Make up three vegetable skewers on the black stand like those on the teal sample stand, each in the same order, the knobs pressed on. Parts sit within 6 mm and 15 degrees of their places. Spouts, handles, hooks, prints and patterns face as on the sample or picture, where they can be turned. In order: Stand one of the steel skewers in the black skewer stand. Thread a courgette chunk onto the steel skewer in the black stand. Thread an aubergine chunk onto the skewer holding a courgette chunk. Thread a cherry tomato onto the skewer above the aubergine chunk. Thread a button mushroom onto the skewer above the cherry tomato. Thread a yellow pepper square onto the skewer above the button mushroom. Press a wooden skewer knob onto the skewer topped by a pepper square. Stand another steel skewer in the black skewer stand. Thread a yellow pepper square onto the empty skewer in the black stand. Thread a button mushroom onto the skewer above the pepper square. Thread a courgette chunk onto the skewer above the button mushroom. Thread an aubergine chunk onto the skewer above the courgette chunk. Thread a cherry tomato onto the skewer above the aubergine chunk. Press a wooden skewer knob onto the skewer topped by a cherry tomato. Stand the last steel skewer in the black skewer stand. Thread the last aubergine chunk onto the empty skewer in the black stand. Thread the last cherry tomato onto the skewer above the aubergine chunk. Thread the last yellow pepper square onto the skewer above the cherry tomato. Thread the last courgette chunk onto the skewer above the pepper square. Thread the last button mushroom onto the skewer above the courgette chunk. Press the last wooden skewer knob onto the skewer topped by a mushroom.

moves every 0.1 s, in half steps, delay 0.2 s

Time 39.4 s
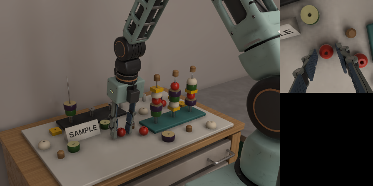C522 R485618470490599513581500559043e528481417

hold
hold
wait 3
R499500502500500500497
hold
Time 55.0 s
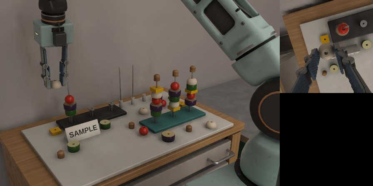C522 R436576475490599514581500559035e511489413

R515464547
R510482531
R505494516
hold
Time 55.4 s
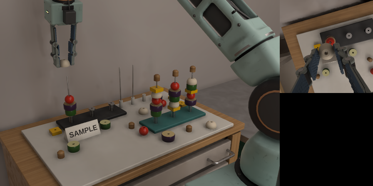C522 R440565488490599513581500559035e513492419

hold
hold
R499510497
R499524497
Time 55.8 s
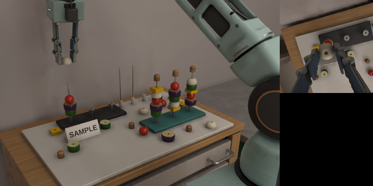C522 R441564490490599514581500559035e513493420

R499532497
R501532498
R500528500
R500524500
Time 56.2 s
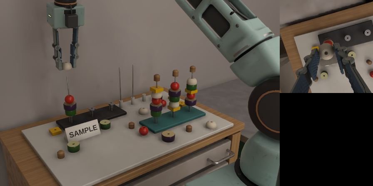C522 R441569489490599514581500559035e512493420

R500520500
R500512500
R500508500
R500508500
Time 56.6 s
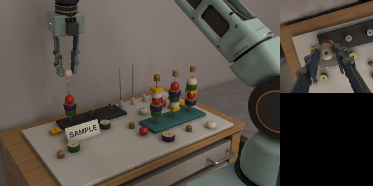C522 R441574489490599514581500559035e512494420

hold
hold
hold
R500500500500500500512
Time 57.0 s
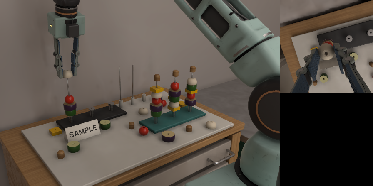C522 R441575489490599514581500559035e512494420

hold
hold
hold
R500492500497500496500
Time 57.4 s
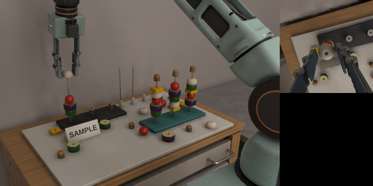C522 R441575489490599514581500559047e512494420

R499480502492500493500
R496474503489500491500
R498474504487500491500
R499480502490500492500
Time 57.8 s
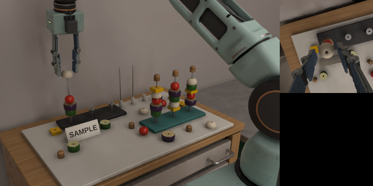C522 R441572489493599510581500559047e511496422

R500492500495500497500
R501498498
hold
hold
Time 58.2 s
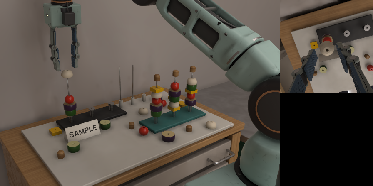C522 R441569490497600504581500559047e507506426

R500500500500500500463
hold
hold
hold
hold
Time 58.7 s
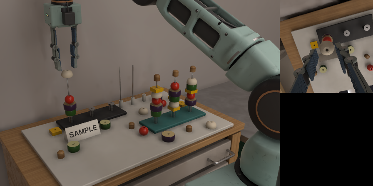C522 R441569490497600504581500559035e507506426

hold
R502506501
R502514501
R500516500
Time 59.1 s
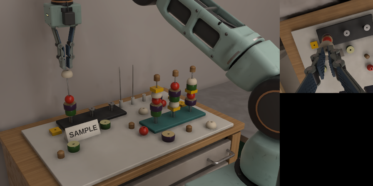C522 R441569490497600504581500559009e507506426

R500514500
R500514500
R499520502
R500524500
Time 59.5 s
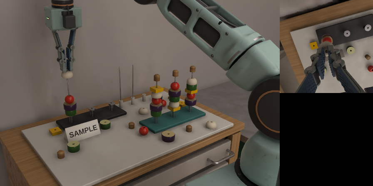C522 R441571490497600504581500559009e507505426

R501530498
R501534498
R501546498
R501552498
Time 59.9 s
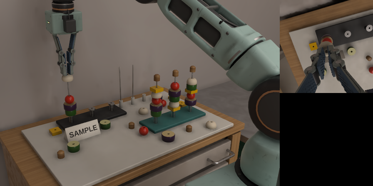C522 R441575490496600505581500559009e507505426

R502556496
R502550496
R502540496
R501526498
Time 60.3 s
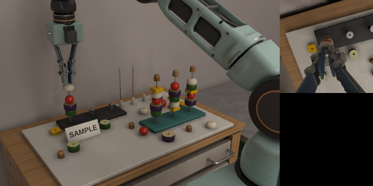C522 R441583489496600505581500559009e507504426

hold
hold
hold
R500492500498500499536
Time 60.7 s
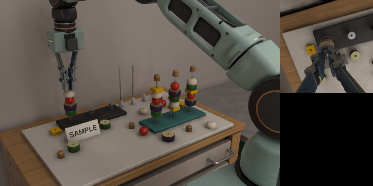C522 R441588489496600505581500559009e507505426

R499474497498502499500
R497450496500510500500
R497438494502520501500
R493446492502528501500
R491462488500532500500
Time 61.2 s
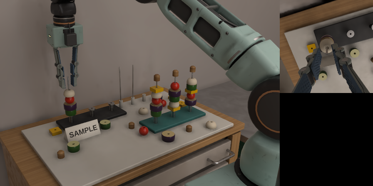C522 R441582488497600504583500556033e507504425

R491476488500534500500
R492486489500536500500
R492494489500534500500
R490500490502534501500
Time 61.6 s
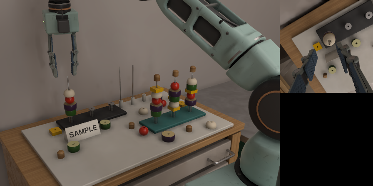C522 R440573486498600506593500536045e506502423

R490502490502536501500
R492502489502536501500
R492506489500536500500
R491510488500536500500
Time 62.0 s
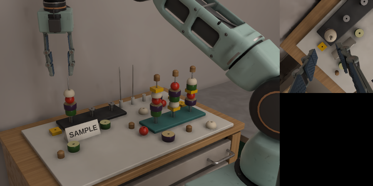C522 R438572484499600507600500510045e504503420

R491514488501536498500
R492514489503534499500
R491516491502534501500
R490518490500536500500
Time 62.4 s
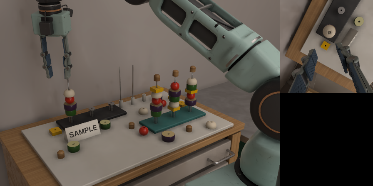C522 R436574482502600508598500482045e501504419

R490522490500536500500
R490526490500534500500
R492532489500534500500
R491540491503536499500
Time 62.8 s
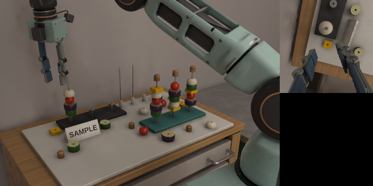C522 R434578479504600508590500457045e499506417

R491548491503536499500
R491558488500534500500
R493576492500532500500
R493590492500526500500
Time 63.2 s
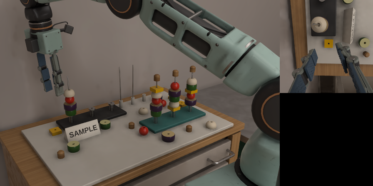C522 R432586477506599508576500435045e495510416

R494592494500518500500
R495584497500512500500
R498564499
R500542500
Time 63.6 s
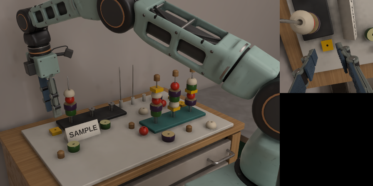C522 R431604475508599506561500421045e491518416

R500518500502500501500
hold
hold
hold
